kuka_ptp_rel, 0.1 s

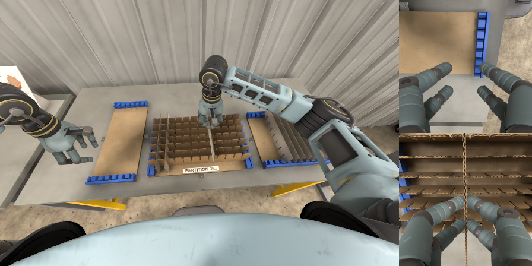R joints 70 26 -70 100 -106 103 158, 451 -67 153, -1 -1 -100, -1 100 -1, 0, tips 18 -7 130, 19 7 131, -19 7 131, -19 -6 131. L joints 84 95 -82 131 -89 91 -143, 340 356 181, 0 0 -100, -100 -2 0, 34, tips 19 25 131, 19 -25 131, -19 -25 131, -19 25 131. Torso joints 740. Base. Head -4 57. Camera 123 -4 594, 54 -4 -84, -7 -100 0

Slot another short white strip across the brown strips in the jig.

R: PTP_REL {A1 0.66, A2 -4.36, A3 -0.71, A4 -3.53, A5 -0.56, A6 -0.22, A7 0.94}
